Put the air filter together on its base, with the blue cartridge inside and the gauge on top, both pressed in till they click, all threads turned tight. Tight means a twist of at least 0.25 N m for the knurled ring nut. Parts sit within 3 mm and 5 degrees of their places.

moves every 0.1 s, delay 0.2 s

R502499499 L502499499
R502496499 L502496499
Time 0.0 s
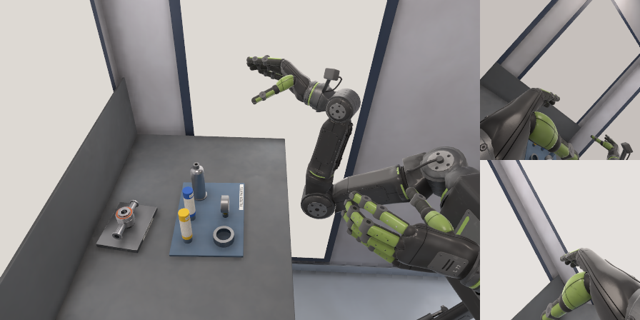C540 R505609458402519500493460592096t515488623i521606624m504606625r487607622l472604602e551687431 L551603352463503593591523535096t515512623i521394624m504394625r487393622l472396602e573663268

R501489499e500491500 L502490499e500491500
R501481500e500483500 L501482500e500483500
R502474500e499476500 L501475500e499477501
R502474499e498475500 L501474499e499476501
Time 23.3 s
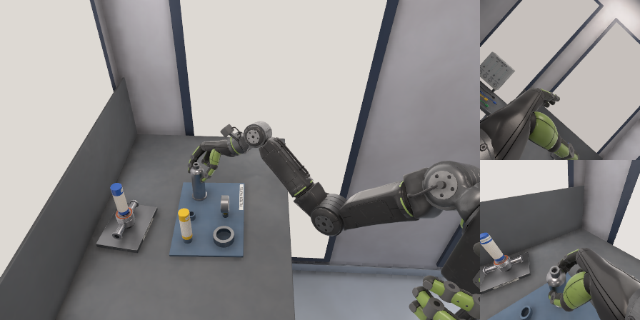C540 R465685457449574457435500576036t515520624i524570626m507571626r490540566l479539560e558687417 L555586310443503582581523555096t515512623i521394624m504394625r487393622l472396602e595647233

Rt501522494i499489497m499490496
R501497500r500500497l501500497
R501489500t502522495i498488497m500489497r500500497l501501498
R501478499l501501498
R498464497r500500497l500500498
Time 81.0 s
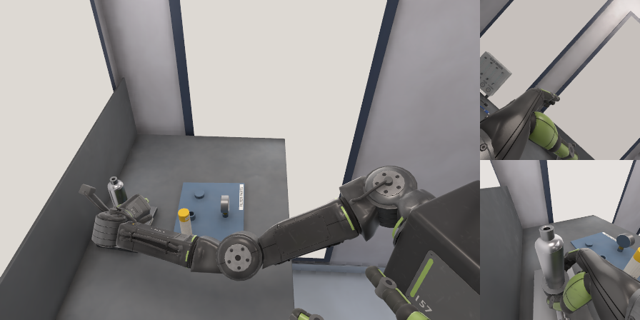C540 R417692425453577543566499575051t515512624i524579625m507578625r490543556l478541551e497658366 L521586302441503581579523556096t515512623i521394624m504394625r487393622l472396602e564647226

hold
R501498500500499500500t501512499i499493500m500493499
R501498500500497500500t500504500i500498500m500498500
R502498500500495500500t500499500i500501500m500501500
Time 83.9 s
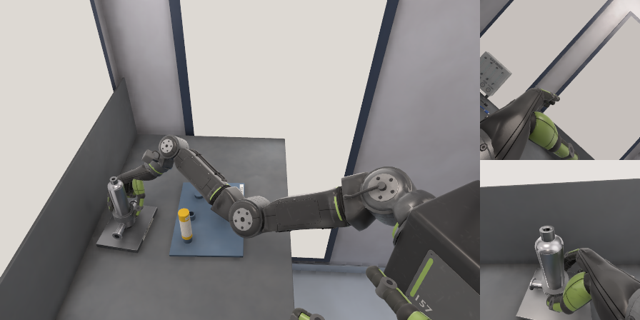C540 R415692427478577441406499533055t515510625i524580626m506579626r490540566l478539560e504670399 L522586302441503581579523556096t515512623i521394624m504394625r487393622l472396602e564647226

R505499497500526500500t501518498i499493499m500493498r500500497l501500497e506520460
R505499495500536500500t502524497i499489499m500490497e508520447
R504499494500543500500t502522497r500500497l501500497e509514441
R504498494500545501500t503523497i499488499m499488498r500500497l501500497e508505441
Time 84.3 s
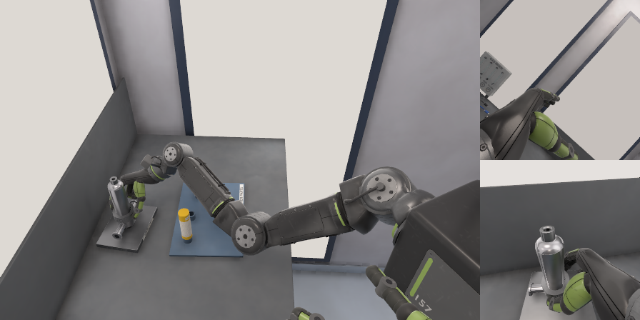C540 R416692427462578449419500559052t514511624i524579625m506578625r490540564l479539558e507678383 L522586302441503581579523556096t515512623i521394624m504394625r487393622l472396602e564647226

R504498493501544501500
R503498493501541500500r500500497l500500498
R502499493500538500500m500488497r500500497l500500498
R501499493500536500500
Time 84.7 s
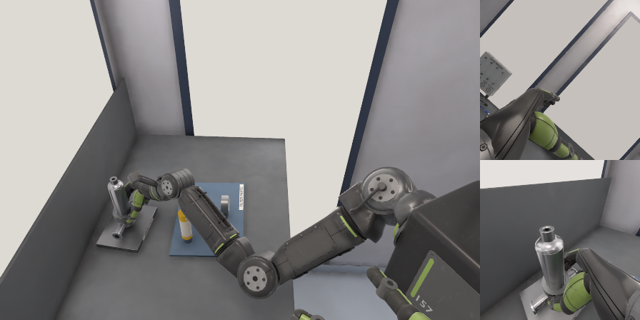C540 R417692427439577483473499596051t514512624i524579626m506578626r490540561l479539555e509676360 L522586301441503581579523556096t515512623i521394624m504394625r487393622l472396602e564647226

R500499493500535500500r500501498l500501498
R499499493500535500500
R499499493501536500500
R499499494501532500500r499501499l500501499
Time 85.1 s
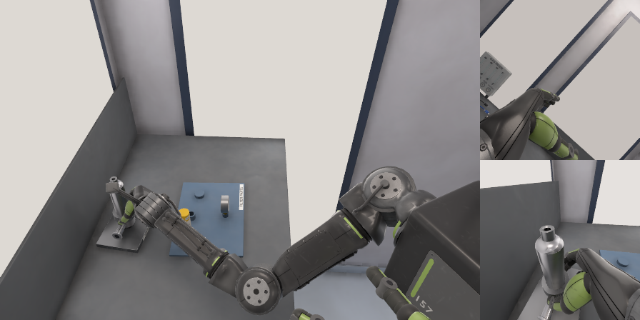C540 R417692426439578516526500597051t514512624i524579626m506578626r491540558l479540552e505669356 L522586302441503581579523556096t515512623i521394624m504394625r487393622l472396602e564647226

R499499496500524500500
R500498498500515500500
R501498498500507500500r500501499l500501499
R502498499500503500500
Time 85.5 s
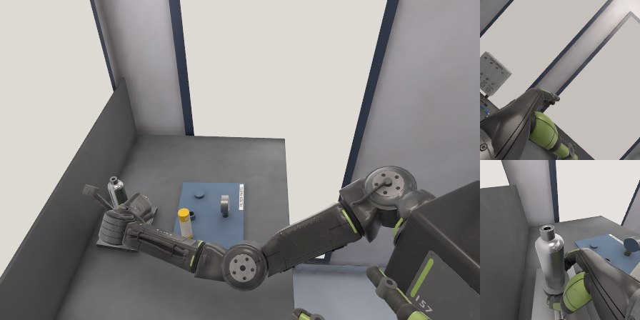C540 R417692425452578541563499577051t515512624i524579626m506578626r490541557l478541551e498659366 L522586302441503581579523556096t515512623i521394624m504394625r487393622l472396602e564647226

hold
hold
hold
hold
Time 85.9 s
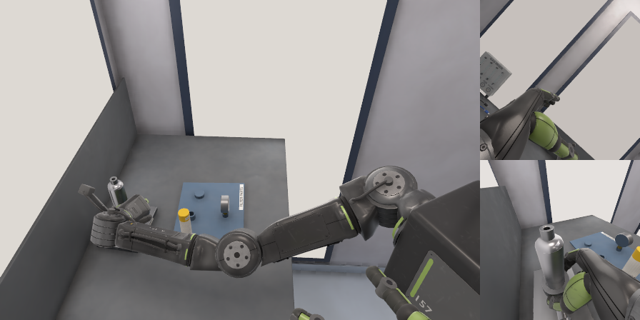C540 R417692425454578543567499574051t515512624i524579626m506578626r490542556l478542551e497658367 L522586302441503581579523557096t515512623i521394624m504394625r487393622l472396602e564647226

R501498499
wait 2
R501497499500499501500t501514499i499492499m500493498r500501500
R502497500500497500500t500502500i500499500m500499500r500501500
R502497500500495500500t500498500i500502500m500502500r500499500
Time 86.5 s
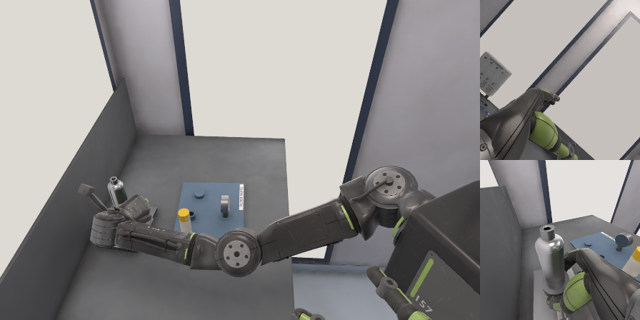C540 R417692425454578543567499575051t515512624i524579626m506578626r490542556l478542551e497658367 L522586302441503581579523556096t515512623i521394624m504394625r487393622l472396602e564647226

R501497500500493500500t500496500i500504500m500504500r500499500
R501498501500485500500
R502499502500477500500t500499500
R504499503500469500500
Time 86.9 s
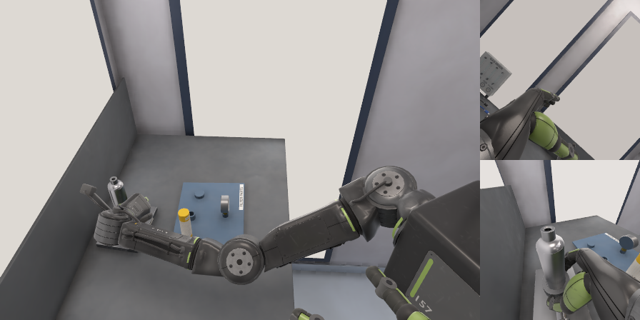C540 R416692425450578538559499581058t515509625i524583626m506582626r490542556l478542551e500663362 L522586302441503581579523556096t515512623i521394624m504394625r487393622l472396602e564647226

R503498505500464500500e519527490
R502498505500462500500m500499500e514524502
R501498506500461500500m500501500r500500501l500499501e508518511
R500498506500461500500t500501500r500499504e503515522
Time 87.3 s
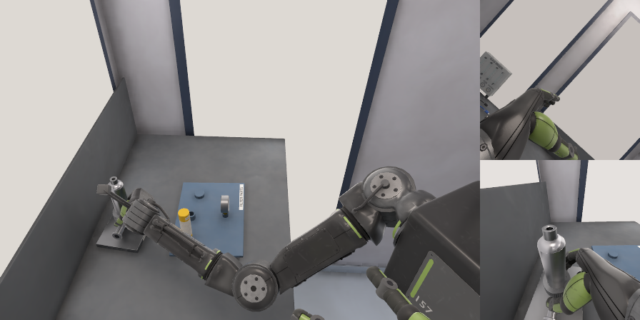C540 R416692426438578510515500599060t515508624i524584626m506583626r490542556l478542551e508674357 L522586301441503581579523556096t515512623i521394624m504394625r487393622l472396602e564647226

R499498505500460500500l501497503
R498499504500457500500l501498505
R497499504500452500500r500500505l500499503
R497499504500450500500t500501500l500500502
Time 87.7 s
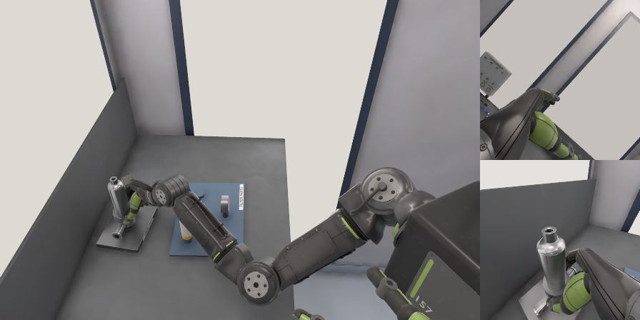C540 R416692427443578473457500590059t515509624i524584626m506584626r490541560l478540553e508679371 L522586302441503581579523556096t515512623i521394624m504394625r487393622l472396602e564647226

R498498504499455500500r500500504l500500502
R500498503499466500500t500502500
R501498501499479500500
R502498499499489499500t500503500l501500502
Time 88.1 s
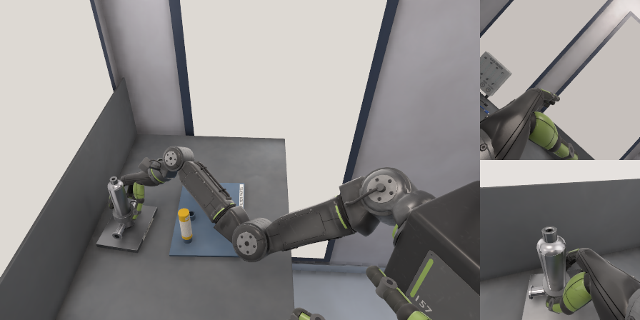C540 R415692427471578444410499544060t515508625i524584626m506584626r490540564l478539556e505672397 L522586302441503581579523556096t515512623i521394624m504394625r487393622l472396602e564647226

hold
Rt500503500
hold
hold
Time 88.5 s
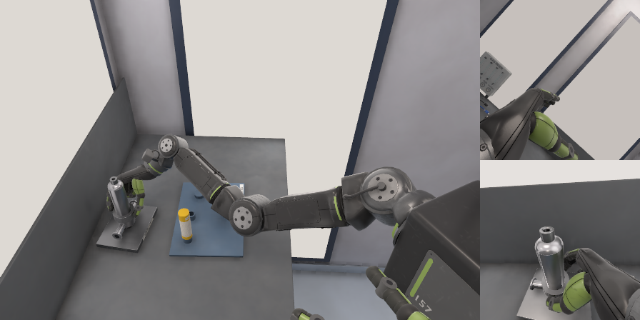C540 R416691427480577440405499530058t515510625i524584626m506584626r490541565l479539559e504669401 L522586301441503581579523556096t515512623i521394624m504394625r487393622l472396602e564647226

R501499499
hold
R500499499
R500499499
R501499499
R501499499
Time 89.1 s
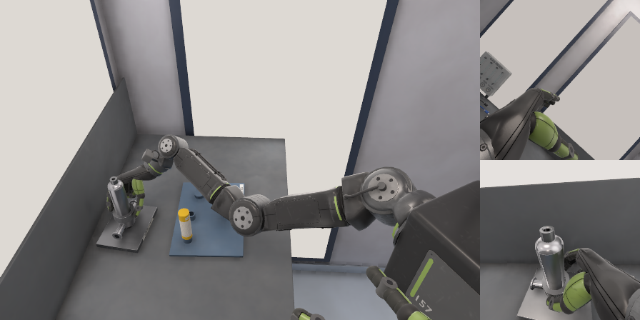C540 R415692427480577440405500531059t515510625i524584626m506584626r490541565l479539559e504669401 L522586302441503581579523556096t515512623i521394624m504394625r487393622l472396602e564647226

hold
Rt500501500i500498500m500497500r500500501l500500501
R501498499501501501500t500500499i500495500m500495500
R501498499501502501500t500500499m500495500
R502499499500504500500t500501500i500495500m500495500
R503499499500506500500i500495500m500494500
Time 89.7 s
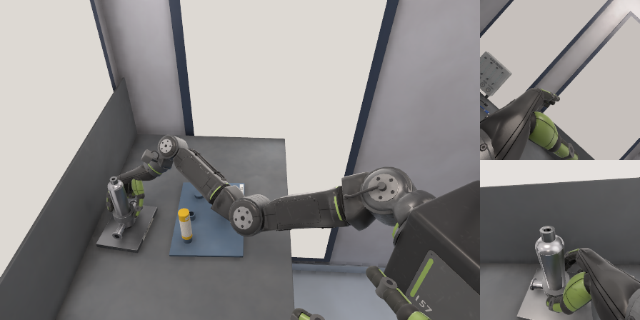C540 R415692427479578440405499531056t515509624i524580626m506580626r490540566l479539559e504669400 L522586302441503581579523556096t515512623i521394624m504394625r487393622l472396602e564647226

R503498499500513500500t500503501i500499500m500499500
R504498498500522500500t501512499i499496499m500495498r500500499l500500499e505518466
R505499496500533500500t502521498i499492499m500492497r500500497l500500497e507520452
R505499495500541500500t502526496i499489498m500488496l501500497e510517443
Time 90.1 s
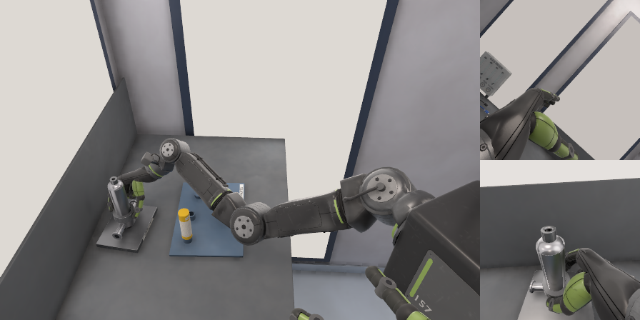C540 R415692427471578444411499546054t515509624i524578626m506578626r490541566l479539560e506675391 L521586302441503581579523556096t515512623i521394624m504394625r487393622l472396602e564647226

R505498494500544500500i499489498r500500497e509508441
R504498494500544501500i499487498m500487497r500500497l501501498
R503498494501542501500l500500498
R503498493501540500500r500500497l500500498
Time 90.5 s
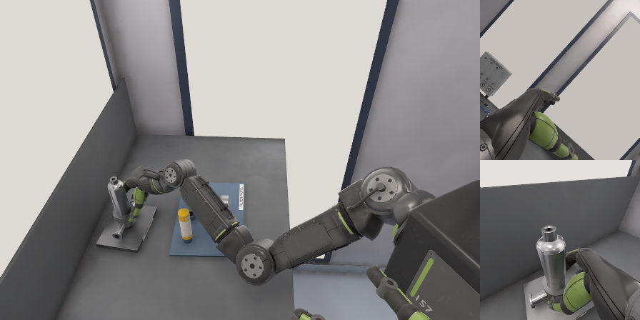C540 R416692427444577470453500588051t514512624i524578625m506578625r490540562l479539556e509679367 L522586301441503581579523557096t515512623i521394624m504394625r487393622l472396602e564647226

R502497494501531500500i498487498m499486497r500500497l500500498
R501497495501520500500
R501497496500513500500r500501497l500501498
R501497496500511500500
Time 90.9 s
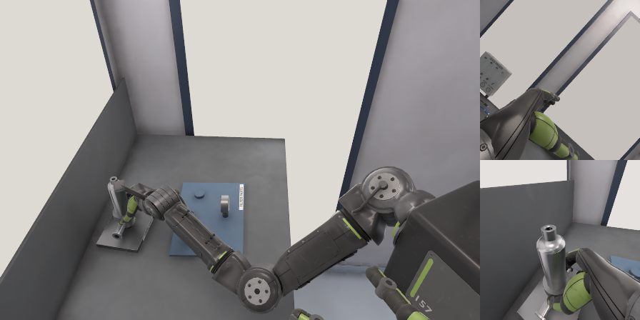C540 R416693426437577502503499600051t515513624i524578626m506579626r491540559l479540554e508673356 L521586302441503581579523556096t515512623i521394624m504394625r487393622l472396602e564647226

R501498496500511500500
R501498496500512500500r499501499l500501499
R500498495500518500500
R500499494499528500500
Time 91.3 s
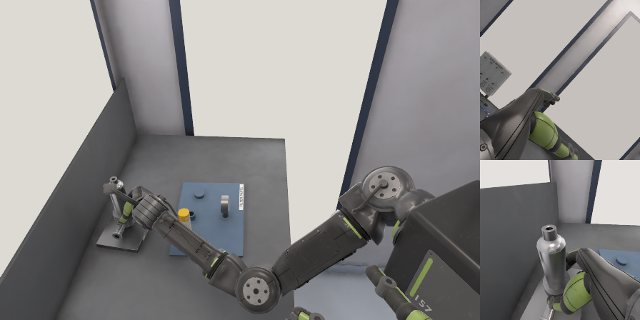C540 R416693426438577514521499598051t515513624i524578626m506579626r491541557l479540552e507671356 L522586302441503581579523556096t515512623i521394624m504394625r487393622l472396602e564647226

R500498493500531500500
R501499494501526500500
R501499496500518500500t506522497i498485497m500484495r500501499
R501499497500509500500
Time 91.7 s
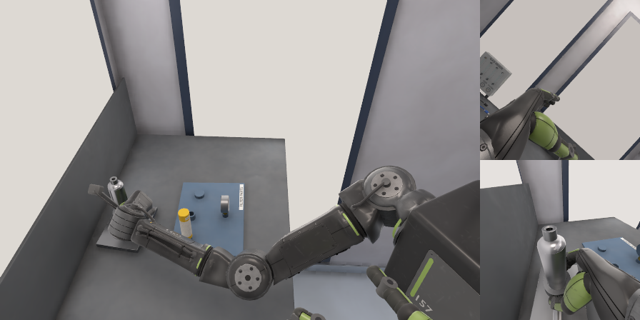C540 R416692425448577536556499583051t512514624i525579626m506579626r490542556l478541551e500662363 L522586302441503581579523556096t515512623i521394624m504394625r487393622l472396602e564647226

Rt507522497
R501498498500502499500
R501498498
R501498498500501500500m499486497
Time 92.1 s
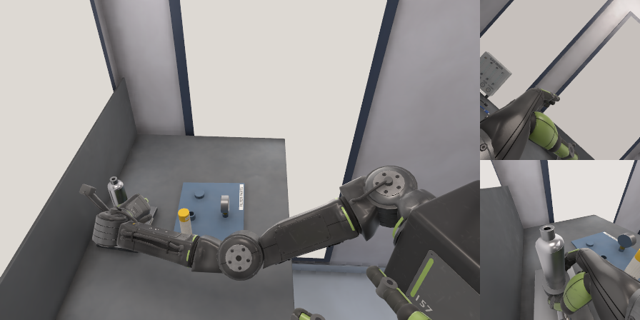C540 R417692425452577542565499576051t515513624i525579625m507578625r490543556l478541551e497658367 L522586302441503581579523556096t515512623i521394624m504394625r487393622l472396602e564647226

hold
hold
R502498499500500500500
hold
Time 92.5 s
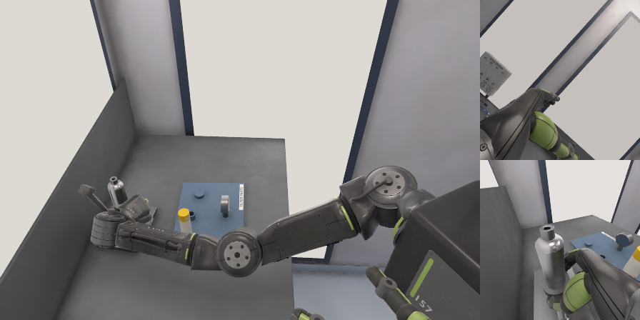C540 R417692425453577543567499574051t515512624i524579625m506578626r490543556l478541551e497658368 L522586302441503581579523556096t515512623i521394624m504394625r487393622l472396602e564647226

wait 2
R502498500
hold
R502498499
hold
Ri498487498m500489497
R501498499t501511499i499494499m500495499
R500498499500498500500t500499500i500501500m500501500
R500498499499496500500t500497500i500502500m500502500
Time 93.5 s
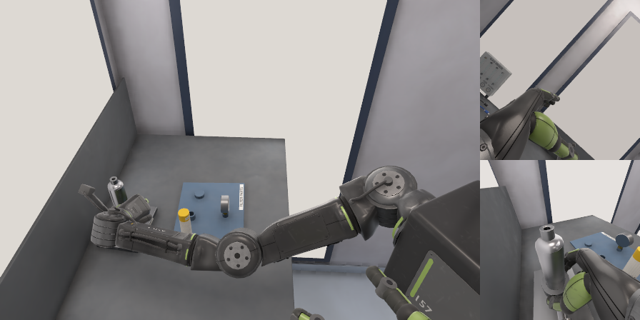C540 R417692425454577543567498575051t515512624i524579625m506577626r490543556l478541551e497658368 L522586302441503581579523556096t515512623i521394624m504394625r487393622l472396602e564647226

R500498499499494501500t500496500i500503500m500503500
R501499500500489501500i500502500m500502500
R501499501500482500500t500499500
R502499502500474499500
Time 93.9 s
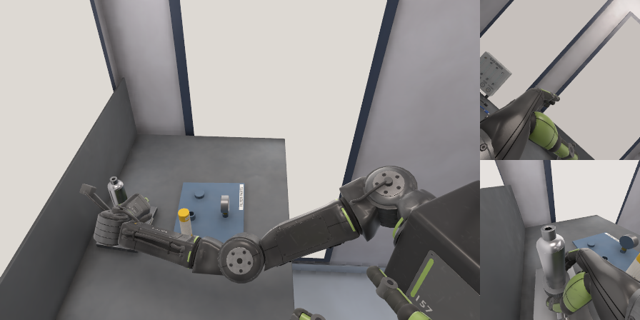C540 R416692425449577538559499581059t515508624i524583625m505582626r490543556l478541551e500662364 L522586302441503581579523556096t515512623i521394624m504394625r487393622l472396602e564647226

R502498504500467500500
R503498505500464500500
R502498505501464500500
R501498505501464500500
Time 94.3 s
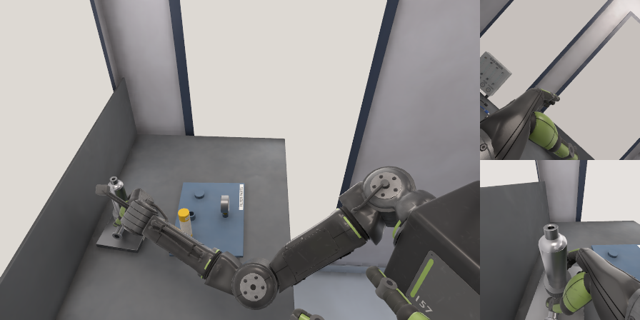C540 R416692425438578510517500599060t515508624i524583625m505583626r490543556l478541551e507671356 L522586301441503581579523556096t515512623i521394624m504394625r487393622l472396602e564647226

R500498505500462500500
R500498504500462500500m500501500r500500501
R499498504500465500500t500501500r500497503l501498503
R499498502500473500500m501501500r500498506l500498505
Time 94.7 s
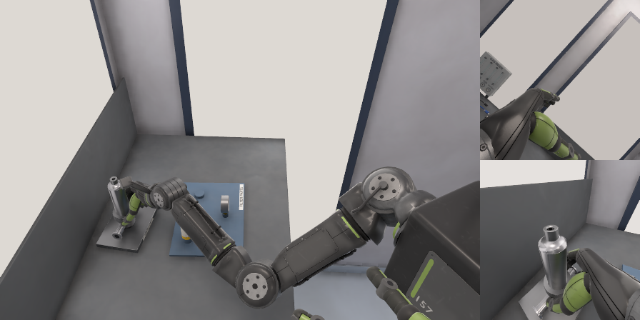C540 R416692426441578477463499593059t515508624i524583625m505582626r490543556l478541551e508676364 L522586301441503581579523556096t515512623i521394624m504394625r487393622l472396602e564647226

R500498500500483500500t500501500r500499504
R501498499500492500500t500502500r500500503
R502499499r500500502l501500502
Rr500500502
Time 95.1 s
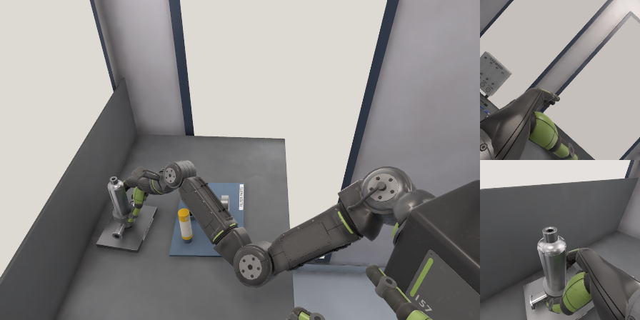C540 R415692427450578462439499579059t515509624i524583625m506583626r490541561l478539556e507677374 L522586302441503581579523556096t515512623i521394624m504394625r487393622l472396602e564647226

Rr500500502l501500502
hold
Rr500500501
hold
R502498500
hold
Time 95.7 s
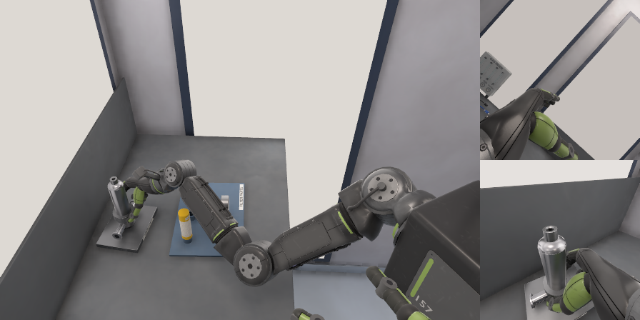C540 R416692427450578462438499579058t515510624i524583625m506583626r490540564l479539558e507678374 L522586302441503581579523556096t515512623i521394624m504394625r487393622l472396602e564647226

Rt499501500
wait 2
R501498500500501500500i499495500m500495500r500500502l500500501
R502498500500502500500
R502498499500504500500t500501500i500495500m500495500l500500501
R502498499500507501500i500499500
R502498497500516501500t500509500i500497500m500496499r500500499
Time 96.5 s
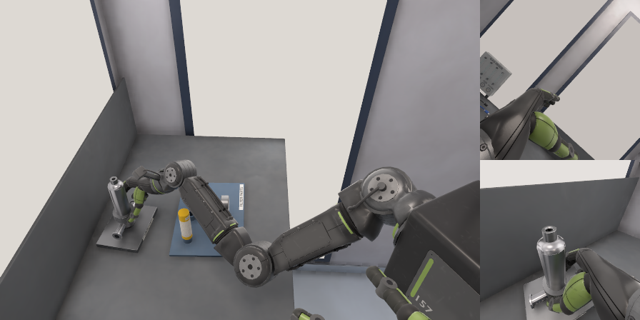C540 R416692427449578463441499581055t515509624i524579625m506579626r490540566l479539559e507678373 L522586302441503581579523556096t515512623i521394624m504394625r487393622l472396602e564647226

R503498496500526500500t501518499i499493499m500493498r500500497l500500497
R503498495500534500500t502524497i499490499m500490497l501500497
R503499494500538500500r500500497
R501499494500537500500t507523497i499488498m499488497r500500497l501501498
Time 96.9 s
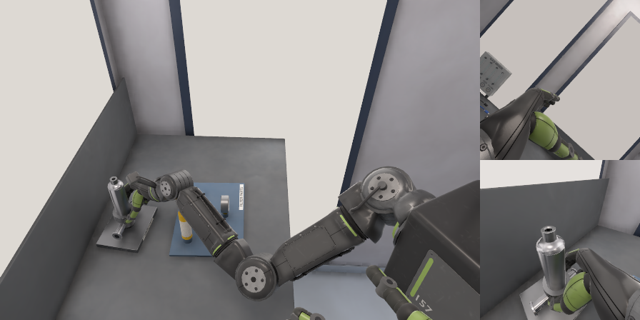C540 R416692427439578483473500596051t511512624i524578625m507578625r490540564l479539557e508675361 L522586302441503581579523556096t515512623i521394624m504394625r487393622l472396602e564647226

R499499501500489500500t511522497i498486498l501501498e500506510
R497500504t514520497r500500497l500500498
Rr500500497l500500498
Rt508523497m500493499l500500498
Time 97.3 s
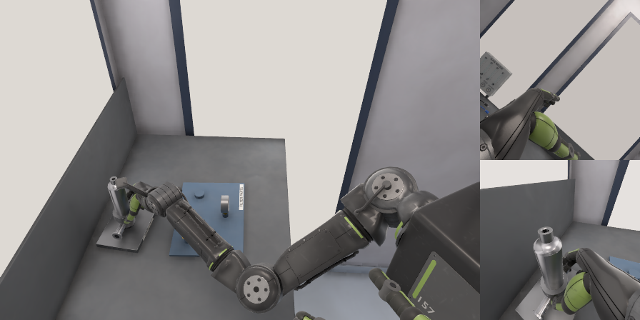C540 R418692427439578488481500598049t513513624i524578625m506575624r490540561l479540555e508674359 L522586301442503581579523556096t515512623i521394624m504394625r487393622l472396602e564647226

Rt506525496i499490498m500496499r500501497l500501498
R496498496t506533494i499487498m500493499l500501498
R493499494499501501500t506535492i499485497m501491498
R491499493499504502500i499484497m501490498r499501499l500501499
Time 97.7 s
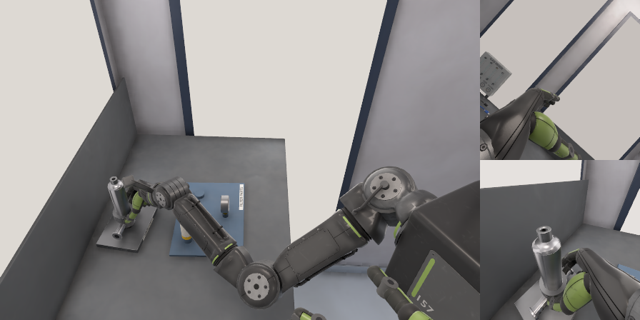C540 R418692427439578487478499598049t514511624i523577625m505574624r490541557l479541552e508675359 L522586301441503581579523556096t515512623i521394624m504394625r487393622l472396602e564647226

R492499493499508501500t508534492
R492499493499511501500t505533493m501487496r499501499
R492500493500512501500
R493500493500512501500
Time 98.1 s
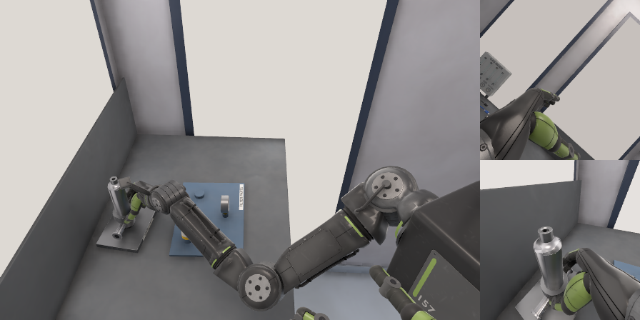C540 R417692427437578494491500600048t509513624i523578625m506575625r490542556l478542551e507673356 L522586302441503581579523556096t515512623i521394624m504394625r487393622l472396602e564647226

R493501494500510501500
R494501495501507501500
hold
hold
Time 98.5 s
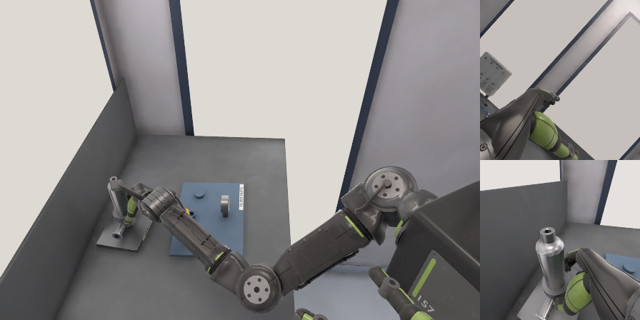C540 R417692426437578503505500600047t503516622i524579626m506578625r490542556l478542551e507671355 L522586302441503581579523556096t515512623i521394624m504394625r487393622l472396602e564647226

hold
R500500500500500500500t515529495m499482495r500501500
hold
hold
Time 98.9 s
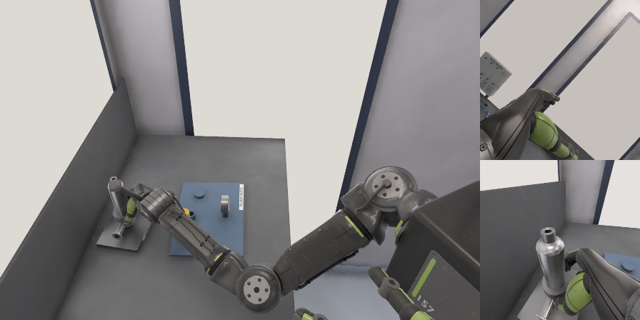C540 R417692426438578502505501600047t504516623i524579626m506578625r490542556l478542551e507671354 L522586302441503581579523557096t515512623i521394624m504394625r487393622l472396602e564647226

hold
Rt515529495
R501499500500500500500
hold
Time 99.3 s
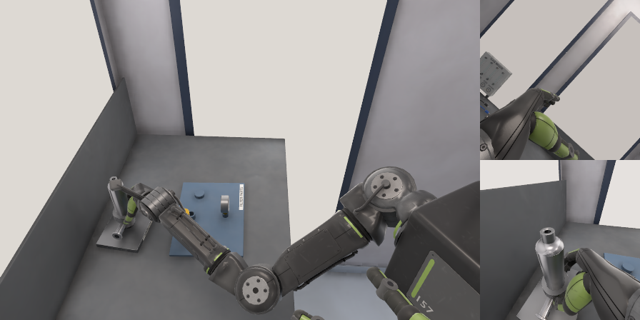C540 R417692426438578502504501600047t504515623i524578626m506577626r490543556l478542551e507671354 L522586301441503581579523557096t515512623i521394624m504394625r487393622l472396602e564647226

hold
Rt515530494m500484495
R501498500500500500500
hold
R501498500
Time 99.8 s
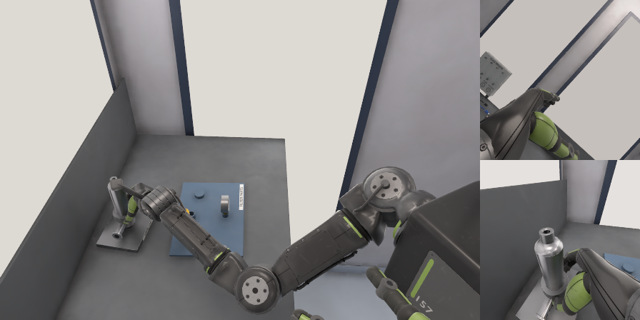C540 R417692426438579501503501600047t506515623i524578626m506576626r490543556l478542551e507671354 L522586301441503581579523557096t515512623i521394624m504394625r487393622l472396602e564647226

hold
R500498499t509522497i498488498m499489497
R496499497501501502500t503506500i499496500m500497499
R492500496501500503500t500499500i500501500m500501500
R493501496501498502500t501497500i500503500m500503500
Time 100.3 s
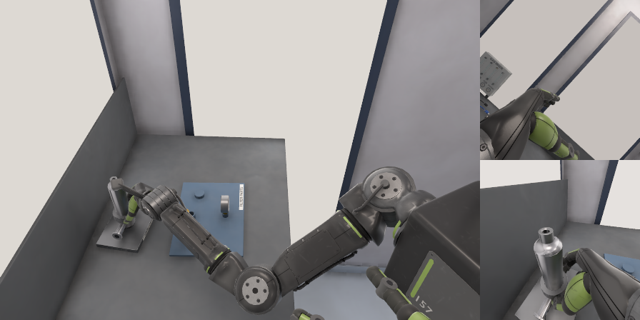C540 R418692426438579501502501600048t507514623i524578626m506576626r490543556l478542551e507671354 L522586302441503581579523556096t515512623i521394624m504394625r487393622l472396602e564647226

R495501497501496501500t503495500i500505500m500505500
R499500498500496500500t506489500i500512499m500512499r500498504l500498504
R504499499500497500500t507492501m501511499r500499504l500499503
R513497500500498500500t506496501i500505499r500498507l501498506
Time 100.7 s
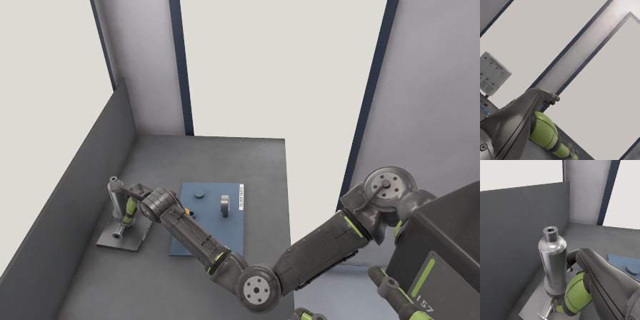C540 R415692426437577500499499600058t507510623i524583626m506583626r490543556l478542551e507672355 L522586302441503581579523556096t515512623i521394624m504394625r487393622l472396602e564647226

R520495501i500499500m500501500l501499504
R522492502500500499500m500498501r500499505l501499504e507508496
R523490505500501497500t501501500r500500502e506510502
R528485510500502495500m500498500r500500502e502504502
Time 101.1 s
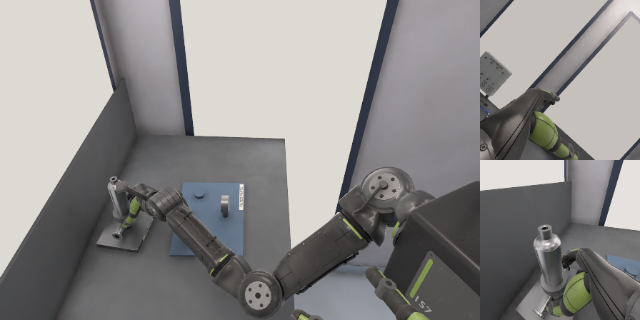C540 R421691425437577498497499600072t514504624i524590625m507592625r490540564l479539558e510674353 L522586301441503581579523557096t515512623i521394624m504394625r487393622l472396602e564647226

R536479514500502493500l500500501e498498500
R545477515499502491500e501504506
R552478514499502491500e503508508
R556481511500502494500e506509502
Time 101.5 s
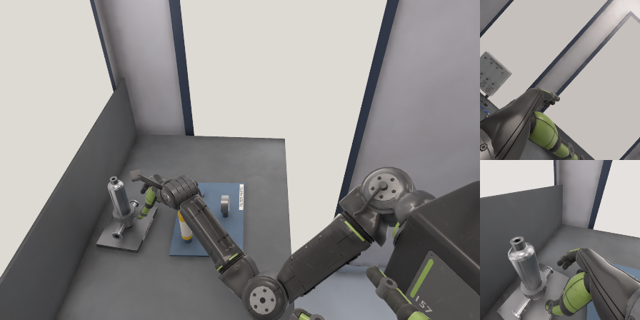C540 R435685430444583500499500600070t514504624i524589625m507589625r490540566l479539559e511676354 L521586302441503581579523556096t515512623i521394624m504394625r487393622l472396602e564647226

R559484506500501496500e511516505
R561487502500501496500e513518505
R560490501500501497500e514519509
R556493500500501497500e514519512
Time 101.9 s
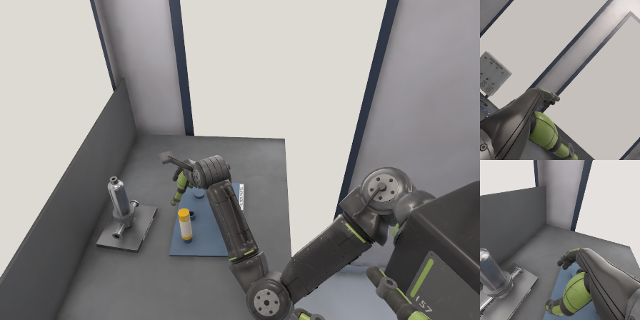C540 R459677434451587500501500600070t514504624i524589625m507589625r490540566l478539560e515682356 L522586302441503581579523556096t515512623i521394624m504394625r487393622l472396602e564647226

R550493500500500497500e510513510
R540495499500500497500e505506505
R528498499
R514499500500501498500
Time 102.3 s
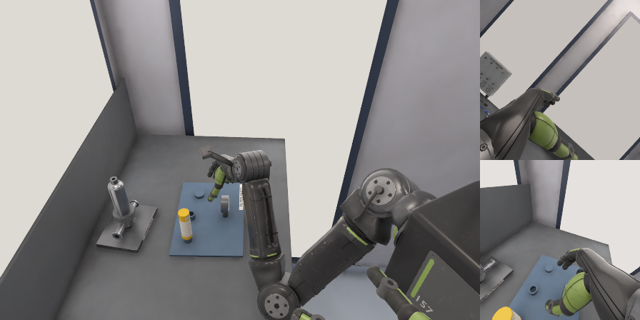C540 R482675433454589501502500600070t514504624i524589625m507589625r490540566l478539560e520688359 L522586302441503581579523556096t515512623i521394624m504394625r487393622l472396602e564647226

R505499500
hold
hold
hold
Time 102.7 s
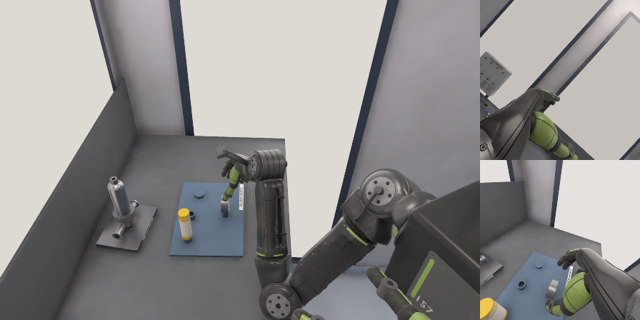C540 R487675433456590501503500600070t514504624i524589625m507589625r490540566l478539560e520689359 L522586301441503581579523556096t515512623i521394624m504394625r487393622l472396602e564647226

Re494489488
Re489479477
R501498500e488474474
R501498500e489473476
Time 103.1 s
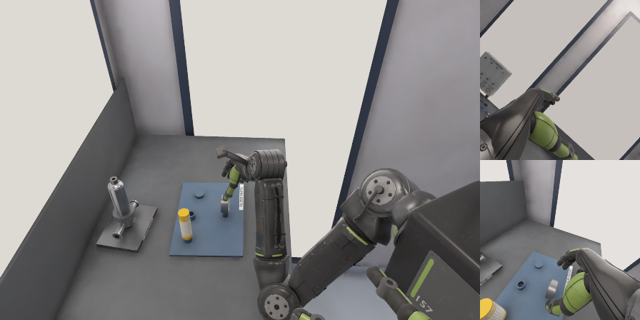C540 R487675433456590501503500600070t514504624i524589625m507589625r490540566l478539560e518684354 L522586302441503581579523556096t515512623i521394624m504394625r487393622l472396602e564647226

Re491473478
R501499500500500500500e494482485
hold
hold
